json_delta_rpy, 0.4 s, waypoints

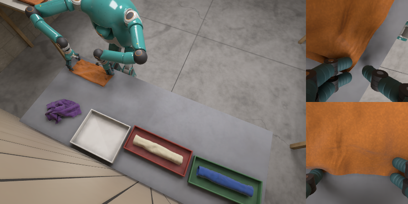R 430 -156 17, 2 -3 -100, 100 3 2, 93, tips 0 -56 145, 12 56 147, -12 54 146. L 367 166 22, -15 13 -98, -94 -32 10, 13, tips 0 16 145, 12 -15 147, -12 -14 147. Base. Camera 940 769 1116, -39 -15 -91, -42 91 2

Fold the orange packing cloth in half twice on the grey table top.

{"right": {"rotation": {"roll": -0.1, "pitch": 0.0, "yaw": 0.0}, "grip": 0.73, "thumb": {"thumb_x": 0.0, "thumb_y": 0.7, "thumb_z": 0.3}, "index": {"index_x": 0.0, "index_y": -1.6, "index_z": 0.5}}, "left": {"position": {"x": 1.4, "y": 0.5, "z": 2.5}, "rotation": {"roll": 0.1, "pitch": 0.1, "yaw": 0.0}, "grip": 0.12, "thumb": {"thumb_x": 0.0, "thumb_y": 0.3, "thumb_z": 0.1}, "index": {"index_x": 0.0, "index_y": -4.4, "index_z": 1.7}, "middle": {"middle_x": 0.0, "middle_y": 0.0, "middle_z": 0.1}}, "base": {"forward": 0.0, "left": -0.1, "turn_left": 0.0}}
